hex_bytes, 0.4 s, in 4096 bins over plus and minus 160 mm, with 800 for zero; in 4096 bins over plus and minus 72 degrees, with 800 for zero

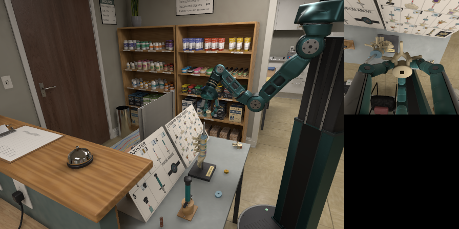R 198 439 1103, 0 100 0, 78 0 63, 34, tips 0 -26 152, 24 14 152, -19 11 152. Base. Camera 780, -1 37 93, 100 3 0

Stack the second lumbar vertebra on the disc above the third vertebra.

6284BD6EC8017FE881DF980080080080180E801800800800800800800
